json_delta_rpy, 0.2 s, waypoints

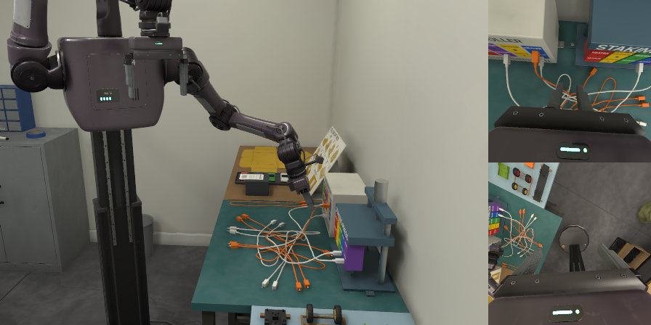R 443 37 591, 0 0 -100, 0 -100 0, 110. L 310 595 149, 21 34 -92, 85 -53 0, 26. Base. Camera 1366 -211 706, -85 44 -29, 45 89 0

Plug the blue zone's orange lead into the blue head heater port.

{"right": {"position": {"x": -0.5, "y": -0.9, "z": 0.4}, "rotation": {"roll": 0.1, "pitch": -0.1, "yaw": 0.0}}, "left": {"position": {"x": 43.5, "y": -29.8, "z": -21.8}, "rotation": {"roll": -1.0, "pitch": 0.3, "yaw": -1.0}}, "base": {"forward": 0.0, "left": -0.1, "turn_left": 0.0}}
